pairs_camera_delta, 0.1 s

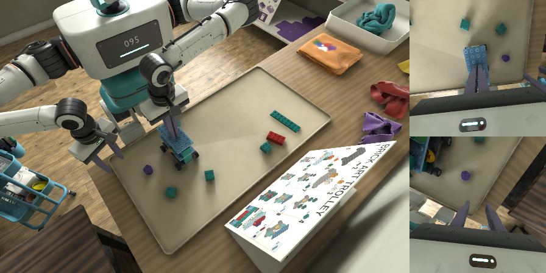R -303 87 755, 5 54 84, -51 74 -45, 48. L -102 -13 745, 5 55 84, -78 54 -31, 3. Base. Camera 761, -5 -54 -84

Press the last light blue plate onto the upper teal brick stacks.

R: position x=+1 y=+1 z=-1 rotation rx=+0.1 ry=+0.0 rz=+0.0 | L: position x=+0 y=+8 z=+14 rotation rx=+0.2 ry=-0.2 rz=+0.1 grip=+3 | base forward=+0 left=+0 turn_left=+0.0
